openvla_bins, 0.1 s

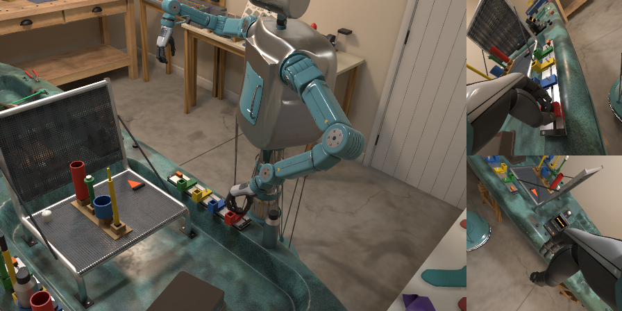R -296 -451 2006, 11 66 75, -55 67 -51, 44, tips 15 17 125, 23 76 125, 7 76 126. L 23 194 1577, -6 83 56, 95 22 -22, 23, tips 14 -28 125, 24 -63 126, 6 -67 126. Base. Camera 1066, 6 -83 -55

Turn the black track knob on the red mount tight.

128 128 128 128 128 128 116 128 128 128 128 128 128 128 128 128 128 129 128 128 122 125 15 128 126 127 128 129 127 128 129 127 128 128 128
